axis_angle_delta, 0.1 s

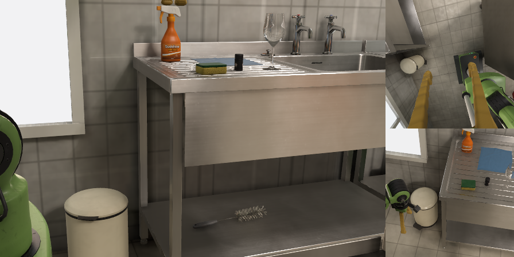R 458 287 1137, 0 0 -100, 0 -100 0, 96. Camera 166 -728 1132, 31 91 -27, 95 -32 2

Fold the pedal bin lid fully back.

position: 0.0 0.1 -2.4; rotation: -0.44 -0.88 -0.15 0.1
